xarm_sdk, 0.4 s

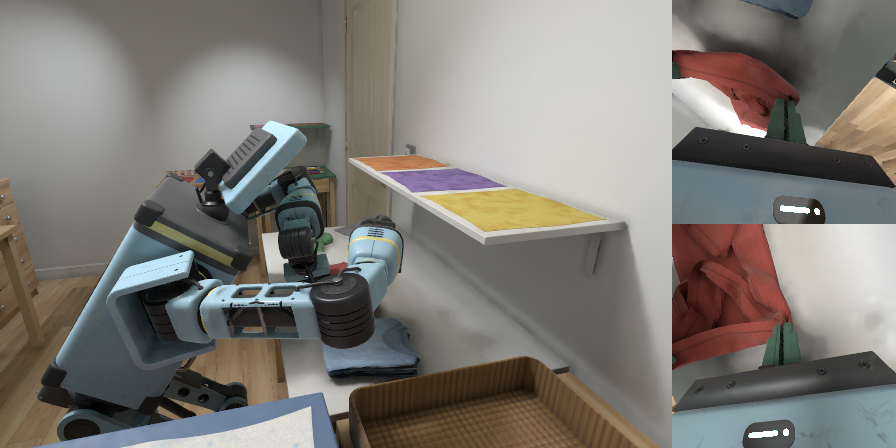R 560 -63 95, 15 44 -88, 99 -12 11, 3. L 391 -45 91, 27 41 -87, -96 17 -22, 3. Base. Camera 234 -948 598, 22 92 -33, 97 -24 -1
right.set_servo_cartesian([560.2, -62.9, 94.8, 172.7, -26.9, 86.6])
right.set_gripper_position(20)
left.set_servo_cartesian([390.7, -45.3, 91.5, -166.0, 26.4, -93.8])
left.set_gripper_position(21)
base.move(0.0, 0.0, 0.0)

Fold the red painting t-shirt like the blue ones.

right.set_servo_cartesian([560.4, -70.1, 71.5, 174.5, -23.9, 86.3])
right.set_gripper_position(36)
left.set_servo_cartesian([390.0, -51.7, 68.0, -166.8, 23.4, -93.6])
left.set_gripper_position(34)
base.move(0.1, 0.2, 0.0)
